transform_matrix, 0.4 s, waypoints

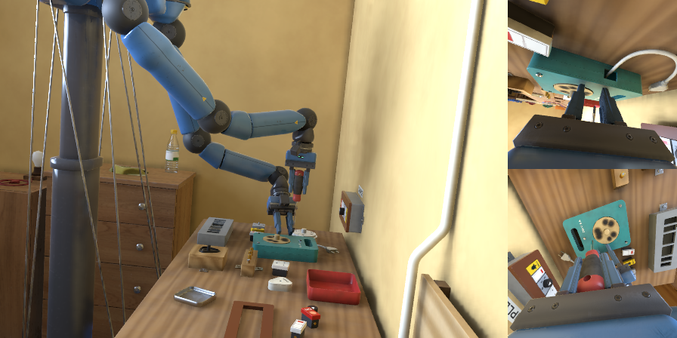R 556 127 212, -1 0 -100, -100 6 1, 33. L 527 174 60, 19 -68 -70, 96 26 1, 29. Base. Camera 532 -1525 489, -7 99 -14, 99 9 9
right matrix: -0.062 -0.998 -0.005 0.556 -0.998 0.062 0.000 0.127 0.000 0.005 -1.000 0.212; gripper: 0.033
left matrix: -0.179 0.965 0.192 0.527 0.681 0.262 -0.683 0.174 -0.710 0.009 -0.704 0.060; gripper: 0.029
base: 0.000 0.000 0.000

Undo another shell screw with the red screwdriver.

right matrix: -0.803 -0.596 -0.009 0.529 -0.596 0.803 -0.001 0.137 0.007 0.004 -1.000 0.212; gripper: 0.000
left matrix: -0.186 0.965 0.184 0.526 0.681 0.261 -0.684 0.174 -0.708 -0.002 -0.706 0.059
base: 0.000 0.000 -0.001
